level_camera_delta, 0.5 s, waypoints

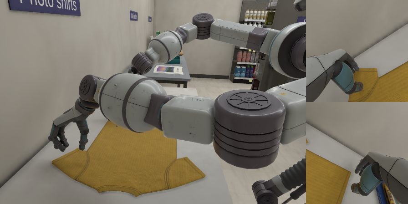R -163 404 1002, 0 100 1, -98 0 18, 39, tips 21 28 153, 30 87 155, 6 88 154. L -280 422 647, 1 100 0, 100 -1 -10, 44, tips 22 -26 153, 30 -90 155, 6 -90 154. Base. Camera 494, 1 36 93, 100 -3 0

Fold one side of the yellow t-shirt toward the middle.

R469524476500491500499t500500500i500500500m500501500 L467514487500500501501t500500500i500500500m500500500 B500500500
